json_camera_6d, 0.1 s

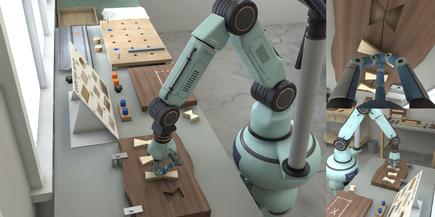R -7 214 1158, -3 81 58, -100 2 -8, 0, tips 0 -8 145, 5 2 145, -6 2 145. Base. Camera 916, 3 -81 -58
{"arm": {"position": [-0.007, 0.214, 1.158], "rotation": [0.078, 0.585, -0.807, -0.996, 0.019, -0.082], "gripper": 0.000, "thumb": [0.000, -0.008, 0.145], "index": [0.005, 0.002, 0.145], "middle": [-0.006, 0.002, 0.145]}, "base": [0.000, 0.000, 0.000]}

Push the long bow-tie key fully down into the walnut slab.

{"arm": {"position": [0.002, 0.175, 1.154], "rotation": [0.008, 0.585, -0.811, -0.999, -0.021, -0.025], "gripper": 0.040, "thumb": [0.000, -0.029, 0.147], "index": [0.026, 0.015, 0.147], "middle": [-0.026, 0.015, 0.147]}, "base": [0.000, 0.000, 0.000]}
